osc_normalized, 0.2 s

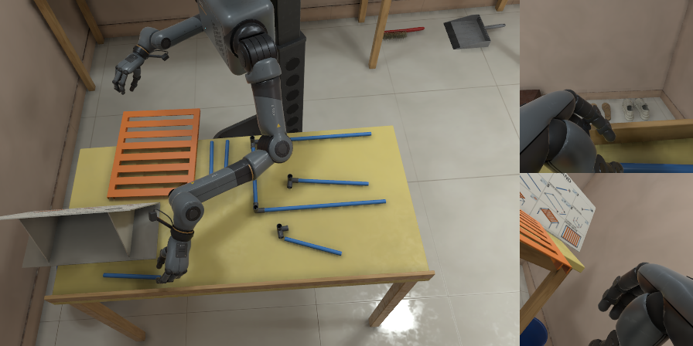R 465 -173 786, 52 26 -82, 74 35 58, 35, tips 16 21 123, 26 72 124, 6 72 124, -13 40 67. L 599 597 831, 58 -14 -80, -22 -98 1, 13, tips 17 -26 123, 25 -67 125, 6 -44 75, -13 -41 66. Base. Camera 453 1108 2051, -18 -47 -86, -89 46 -6

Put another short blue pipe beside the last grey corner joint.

[0.000, 0.000, 0.000, 0.000, 0.000, 0.000, 0.28, 0.000, 0.000, 0.000, 0.000, 0.000, 0.000, 0.000, 0.000, 0.000, 0.000, 0.000, 0.000, 0.017, -0.010, -0.007, -0.017, 0.010, -0.014, 0.73, 0.000, 0.000, 0.000, 0.000, 0.000, 0.000, 0.000, 0.000, 0.000, 0.000, 0.000, 0.000, 0.000, 0.000, 0.000]
